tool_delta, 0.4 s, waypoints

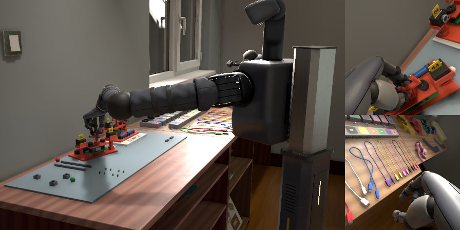R 380 340 2174, 9 100 2, -9 -1 100, 13, tips 15 27 124, 15 66 126, 7 44 74, -10 40 66, -22 39 60. L -313 453 1699, -4 100 1, 74 4 -67, 3, tips 15 -37 124, 24 -55 125, 6 -55 125, -10 -43 56, -22 -42 51. Base. Camera 551, 0 21 98, 100 -2 0

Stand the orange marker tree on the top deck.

R502501500500500500499t500500500i500500500m500500500r500500500l500500500 L500501511498500500497t502478491i498510496m499512494r500501500l501500501 B500500500
